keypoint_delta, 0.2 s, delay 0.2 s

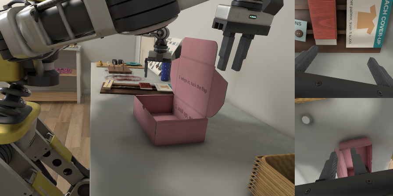R 192 64 501, -5 99 13, -95 -1 -32, 30. L 70 223 1091, -1 100 -1, 99 1 -12, 110. Base. Camera 1098, 2 30 95, 100 -8 0

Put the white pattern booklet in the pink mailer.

R501500500501499500501500502 L550524568497498530506500475 B500500500
